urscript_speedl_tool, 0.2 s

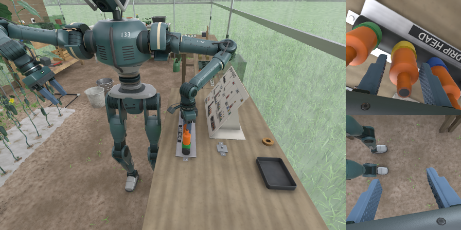R -475 345 650, 43 90 3, 8 0 -100, 66. L 63 549 686, 0 100 0, -19 0 98, 48. Base. Camera 648, -1 56 83, 100 1 0

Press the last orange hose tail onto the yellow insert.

speedl(in_tool([0.000, 0.000, 0.000, 0.00, 0.00, 0.00]), a=5) # right
rq_move(103) # right
speedl(in_tool([0.000, 0.000, -0.003, 0.00, 0.00, 0.00]), a=5) # left
rq_move(145) # left
set_base([0.000, 0.000, 0.00])
